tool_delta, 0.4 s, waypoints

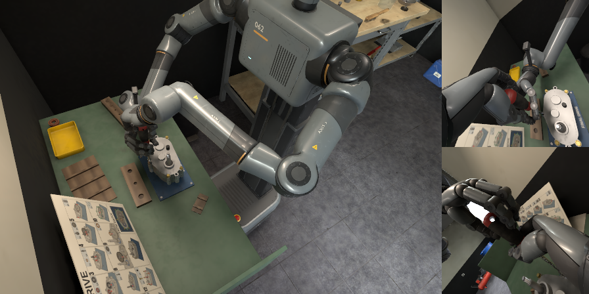R -151 723 495, 84 1 -55, -55 0 -84, 4, tips 17 37 124, 24 57 125, 6 57 125, -14 57 121. L -174 668 508, 1 100 0, 85 -1 -53, 46, tips 17 -16 123, 26 -78 124, 6 -79 124, -13 -40 67. Base. Camera 1807, 8 82 57, 99 -10 0

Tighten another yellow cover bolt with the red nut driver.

R500500499500500500499t500500500i500500500m500500500r500500500 L501499500501500410476t500487500i499512500m500512500r500499500 B500500500
